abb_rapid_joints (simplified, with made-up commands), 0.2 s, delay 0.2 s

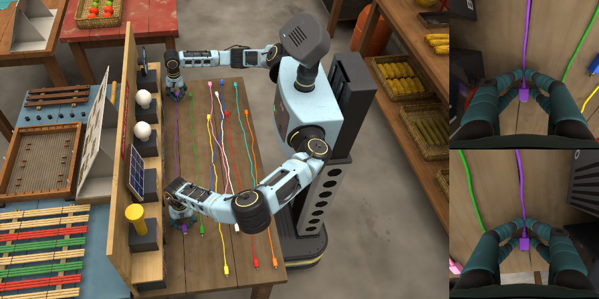R joints 34 49 -25 76 54 -96 10, 504 -436 16, 0 0 -100, 99 -10 0, 0, tips 19 -7 132, 19 9 132, -19 17 131, -19 -16 131. L joints 99 44 -124 93 95 -62 53, 493 236 16, 0 0 -100, -99 -12 0, 0, tips 19 7 132, 19 -9 132, -19 -17 131, -19 17 131. Torso joints 652. Base. Camera 398 857 1229, -6 -61 -79, -100 10 0
T_ROB_R: MoveAbsJ [34.4,49.3,-24.7,75.8,54.0,-96.2,10.2], v10, fine, tool0;
T_ROB_R: g_MoveTo 0.0;
T_ROB_R: Set_thumb [18.6,-6.6,131.7];
T_ROB_R: Set_index [18.6,8.5,131.9];
T_ROB_R: Set_middle [-18.6,16.6,131.2];
T_ROB_R: Set_ring [-18.6,-16.2,131.1];
T_ROB_L: MoveAbsJ [99.0,44.3,-124.2,93.5,95.1,-61.7,52.9], v10, fine, tool0;
T_ROB_L: g_MoveTo 0.0;
T_ROB_L: Set_thumb [18.5,6.7,131.8];
T_ROB_L: Set_index [18.6,-8.8,131.6];
T_ROB_L: Set_middle [-18.6,-17.0,131.4];
T_ROB_L: Set_ring [-18.6,16.5,131.3];
Set_torso [651.9];
Set_base [0.0,0.0,0.0];

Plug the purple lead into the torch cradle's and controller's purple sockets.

T_ROB_R: MoveAbsJ [34.6,49.1,-24.9,75.3,53.8,-96.2,10.1], v10, fine, tool0;
T_ROB_R: Set_thumb [18.6,10.0,123.2];
T_ROB_R: Set_index [18.6,-15.5,118.5];
T_ROB_R: Set_middle [-18.6,-4.9,121.2];
T_ROB_R: Set_ring [-18.6,4.3,121.1];
T_ROB_L: MoveAbsJ [98.8,44.0,-124.2,93.0,95.2,-61.6,52.8], v10, fine, tool0;
T_ROB_L: Set_thumb [18.5,-2.8,128.9];
T_ROB_L: Set_index [18.6,3.9,128.1];
T_ROB_L: Set_middle [-18.6,-9.9,128.9];
T_ROB_L: Set_ring [-18.6,9.6,128.8];
Set_base [-0.2,0.0,0.0];
